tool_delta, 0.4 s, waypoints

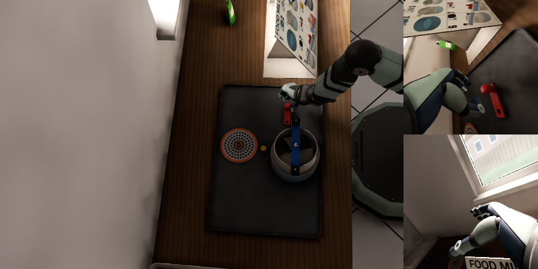R 61 1309 1060, -24 20 -95, -97 -8 23, 81, tips 13 -10 103, 18 89 104, 3 90 105, -11 90 102. L 86 1619 853, -32 94 -15, 38 -2 -93, 19, tips 14 -17 90, 14 -61 92, 6 -37 62, -8 -34 55. Base. Camera 2463, -12 90 42, 99 13 0

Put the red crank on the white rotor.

R500500499500500500500 L512496537501499497499t500500500i500500500m500500500r500500500 B500500500
